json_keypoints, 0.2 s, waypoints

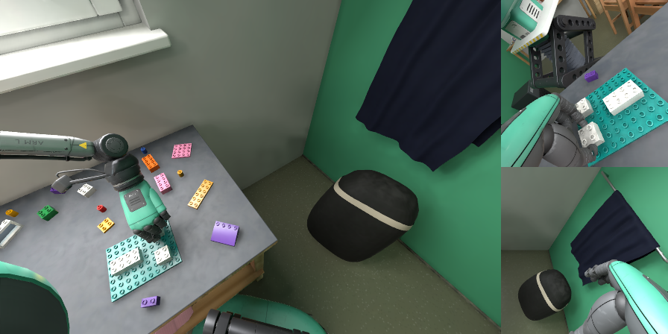R 396 -339 377, 0 0 -100, 100 0 0, 96, tips 15 -12 123, 21 106 124, 4 106 125, -13 107 122, -28 104 102. L 291 310 37, 0 0 -100, 74 68 0, 15, tips 16 -26 124, 16 -67 125, 6 -45 63, -10 -42 56, -22 -42 51. Base. Head 12 40. Camera 176 18 506, 59 16 -79, 20 -98 -5
{"right": {"points": [396.1, -339.1, 496.8, 337.8, -338.8, 376.9, 453.8, -339.0, 376.7], "thumb": [14.9, -12.0, 123.1], "index": [21.1, 105.6, 124.2], "middle": [4.0, 106.3, 125.3], "ring": [-12.5, 106.7, 121.6], "little": [-28.2, 104.4, 102.2]}, "left": {"points": [291.9, 309.6, 156.7, 304.4, 321.5, 36.6, 278.4, 297.8, 36.7], "thumb": [15.7, -25.7, 123.8], "index": [15.5, -66.9, 124.8], "middle": [6.3, -44.8, 63.0], "ring": [-10.4, -42.5, 56.0], "little": [-21.9, -41.8, 50.8]}, "base": [0.0, 0.0, 0.000], "head": [0.210, 0.697]}

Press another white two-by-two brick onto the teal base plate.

{"right": {"points": [396.0, -339.1, 496.8, 337.7, -338.9, 377.0, 453.7, -339.0, 376.7]}, "left": {"points": [290.6, 309.0, 153.2, 298.2, 317.1, 33.3, 283.4, 303.5, 33.1], "thumb": [17.1, -40.1, 119.9], "index": [17.0, -53.2, 121.5], "middle": [6.3, -44.9, 63.0], "ring": [-10.1, -42.4, 56.1], "little": [-21.5, -41.8, 50.8]}, "base": [0.0, -0.1, 0.000]}
